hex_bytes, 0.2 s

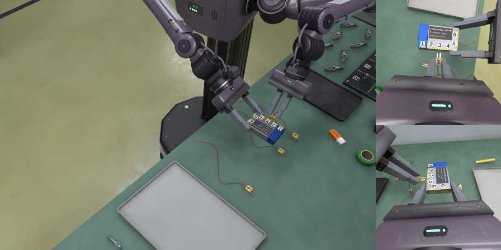R 206 892 771, 67 51 -54, -63 0 -78, 60. L 278 887 796, -33 87 -38, -78 -2 63, 15. Camera 1059, 2 77 64, 100 -2 0

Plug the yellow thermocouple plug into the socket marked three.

8007FF800800800800A5A8267FF8098087E280FFF6
